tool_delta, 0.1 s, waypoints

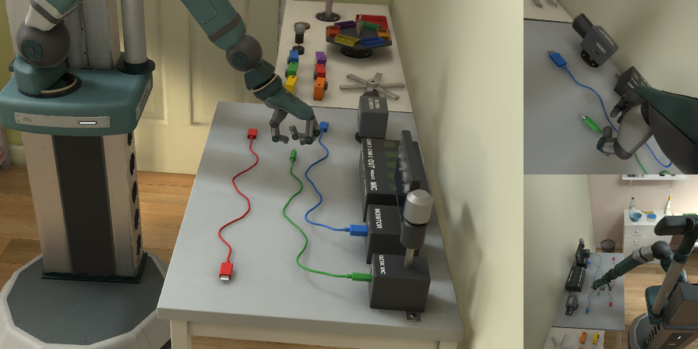R 94 755 1318, -1 100 -7, 99 0 -13, 12, tips 17 28 106, 17 66 108, 6 43 74. Base. Camera 796, 2 53 85, 100 -3 0

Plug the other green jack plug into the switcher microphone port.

R498500499500500500501t500500500i500500500m500500499 B500500500
